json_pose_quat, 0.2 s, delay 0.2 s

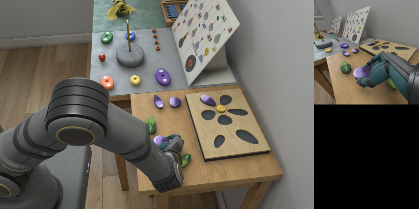R 394 192 51, -43 61 -67, 82 57 0, 22, tips 13 14 104, 13 62 105, 5 37 56. Base. Camera 355 -326 778, 3 68 -73, 100 -4 0
{"arm": {"position": [0.394, 0.192, 0.051], "rotation": [0.360, -0.422, -0.811, -0.187], "gripper": 0.022, "thumb": [0.013, 0.014, 0.104], "index": [0.013, 0.062, 0.105], "middle": [0.005, 0.037, 0.056]}, "base": [0.000, 0.000, 0.000]}

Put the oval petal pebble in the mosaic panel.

{"arm": {"position": [0.430, 0.193, 0.063], "rotation": [0.325, -0.550, -0.729, -0.246], "gripper": 0.008, "thumb": [0.014, 0.027, 0.102], "index": [0.014, 0.050, 0.103], "middle": [0.005, 0.038, 0.053]}}
